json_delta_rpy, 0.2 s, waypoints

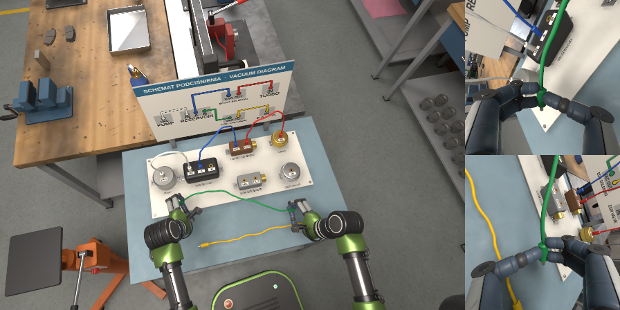R 410 -183 88, 73 26 -63, 68 -33 66, 4, tips 0 -9 126, 12 12 131, -12 12 131. L 550 171 106, 77 -13 -62, -62 -35 -70, 4, tips 0 9 125, 12 -12 130, -12 -12 130. Base. Camera 255 85 1075, 39 -13 -91, -31 -95 0

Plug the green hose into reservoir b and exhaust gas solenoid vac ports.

{"right": {"position": {"x": 27.2, "y": -1.3, "z": 16.9}, "rotation": {"roll": 8.1, "pitch": -5.0, "yaw": -1.9}, "grip": 0.00, "thumb": {"thumb_x": 0.0, "thumb_y": 13.5, "thumb_z": -8.5}, "index": {"index_x": 0.0, "index_y": -14.5, "index_z": -8.5}, "middle": {"middle_x": 0.0, "middle_y": -14.5, "middle_z": -8.5}}, "left": {"position": {"x": 39.6, "y": -30.2, "z": 20.1}, "rotation": {"roll": 4.2, "pitch": -8.1, "yaw": 14.1}, "grip": 0.00, "thumb": {"thumb_x": 0.0, "thumb_y": -17.8, "thumb_z": -13.8}, "index": {"index_x": 0.0, "index_y": 18.0, "index_z": -11.3}, "middle": {"middle_x": 0.0, "middle_y": 17.5, "middle_z": -11.1}}}
